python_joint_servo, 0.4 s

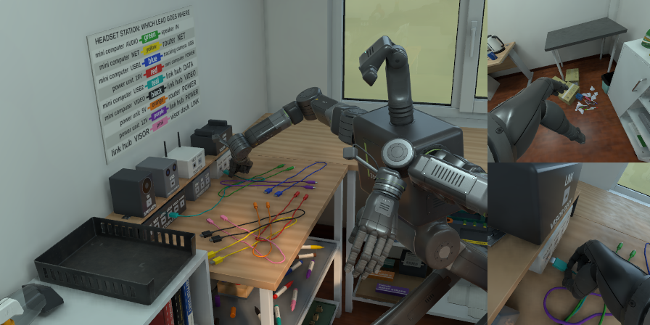R joints 105 96 -121 92 -133 81 -30, 302 -723 8, 27 -25 -93, -69 -72 0, 0, tips 18 39 106, 19 53 108, 7 45 63, -10 43 56, -22 42 51. L joints 147 82 -109 140 -107 100 -62, 396 338 271, 35 -21 -91, -52 -85 0, 96, tips 15 12 123, 21 -106 124, 4 -106 125, -13 -107 122, -28 -104 102. Torso joints 189. Base. Camera 935 1231 907, -31 -87 -38, -93 35 -6
right.servo_j([1.839, 1.678, -2.106, 1.607, -2.319, 1.411, -0.525])
right.gripper.move(0.000)
right.move_thumb(0.018, 0.039, 0.106)
right.move_index(0.019, 0.053, 0.108)
right.move_middle(0.007, 0.045, 0.063)
right.move_ring(-0.010, 0.043, 0.056)
right.move_little(-0.022, 0.042, 0.051)
left.servo_j([2.565, 1.426, -1.898, 2.447, -1.868, 1.743, -1.082])
left.gripper.move(0.096)
left.move_thumb(0.015, 0.012, 0.123)
left.move_index(0.021, -0.106, 0.124)
left.move_middle(0.004, -0.106, 0.125)
left.move_ring(-0.013, -0.107, 0.122)
left.move_little(-0.028, -0.104, 0.102)
torso.move(0.189)
base.move(0.000, 0.000, 0.000)

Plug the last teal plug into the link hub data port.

right.servo_j([1.838, 1.676, -2.106, 1.605, -2.318, 1.410, -0.525])
right.move_thumb(0.020, 0.054, 0.097)
right.move_index(0.022, 0.039, 0.099)
right.move_middle(0.007, 0.046, 0.062)
right.move_ring(-0.010, 0.044, 0.055)
right.move_little(-0.022, 0.042, 0.050)
